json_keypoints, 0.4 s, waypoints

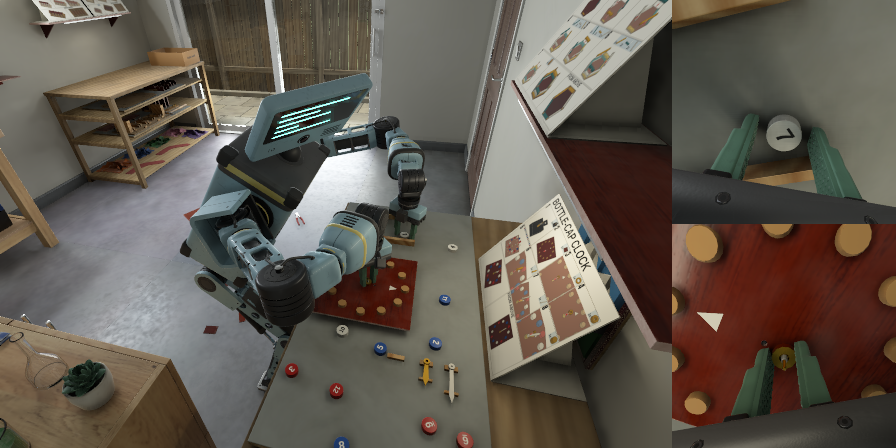R 417 -205 904, 0 -1 -100, -77 -64 1, 21. L 500 61 878, -1 1 -100, 90 -44 -1, 46. Base. Camera 513 -904 1606, -21 78 -59, 97 24 -3
{"right": {"points": [418.0, -203.7, 1024.2, 433.2, -192.4, 904.0, 401.7, -218.5, 904.5]}, "left": {"points": [500.4, 59.7, 998.5, 529.4, 46.1, 878.2, 469.7, 75.2, 878.8]}, "base": [0.0, 0.0, 0.000]}

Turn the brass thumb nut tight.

{"right": {"points": [418.2, -203.4, 1025.1, 433.7, -209.0, 905.0, 401.6, -200.5, 905.1]}, "left": {"points": [500.4, 59.3, 999.2, 529.4, 45.8, 878.9, 469.6, 74.7, 879.5]}, "base": [0.2, -0.3, 0.000]}
